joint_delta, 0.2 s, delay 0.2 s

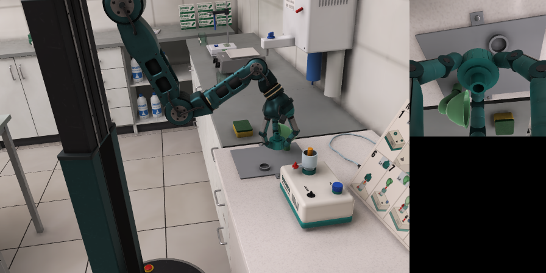R joints -9 14 107 -21 -86 -151, 497 28 108, 0 1 -100, -90 43 0, 43, tips 0 -30 152, 26 15 152, -26 15 152. Torso joints 834. Base. Camera 418 -1030 682, -13 88 -46, 99 11 -7

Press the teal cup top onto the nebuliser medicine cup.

R610597470543456416485t500511496i485491494m514492494
